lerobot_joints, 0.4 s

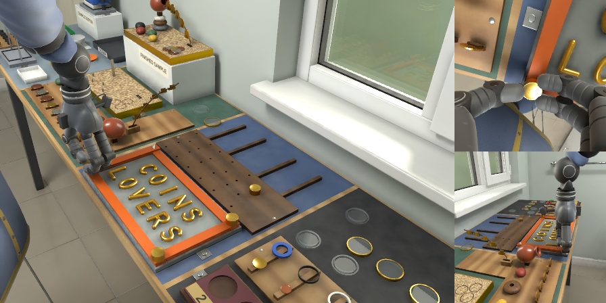R joints 149 0 -101 131 -39 36 -84, 330 185 19, -1 0 -100, 72 -69 0, 14, tips 0 -19 157, 15 18 160, -15 18 160. Torso joints 339. Base. Camera 596 -680 623, 6 83 -55, 100 -6 2
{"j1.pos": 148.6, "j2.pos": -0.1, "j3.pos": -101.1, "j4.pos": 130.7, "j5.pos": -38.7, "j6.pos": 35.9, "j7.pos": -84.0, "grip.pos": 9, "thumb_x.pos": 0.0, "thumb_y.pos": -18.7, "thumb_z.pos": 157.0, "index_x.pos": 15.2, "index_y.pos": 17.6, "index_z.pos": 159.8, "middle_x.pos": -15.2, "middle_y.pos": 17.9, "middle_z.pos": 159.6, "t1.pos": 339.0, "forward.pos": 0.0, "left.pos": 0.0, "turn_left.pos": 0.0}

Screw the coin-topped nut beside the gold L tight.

{"j1.pos": 146.2, "j2.pos": 0.2, "j3.pos": -99.0, "j4.pos": 130.8, "j5.pos": -42.4, "j6.pos": 35.3, "j7.pos": -39.9, "grip.pos": 0, "thumb_x.pos": 0.0, "thumb_y.pos": -11.1, "thumb_z.pos": 152.7, "index_x.pos": 15.2, "index_y.pos": 9.4, "index_z.pos": 156.3, "middle_x.pos": -15.2, "middle_y.pos": 9.9, "middle_z.pos": 156.1, "t1.pos": 338.6, "forward.pos": 0.0, "left.pos": 0.0, "turn_left.pos": 0.0}
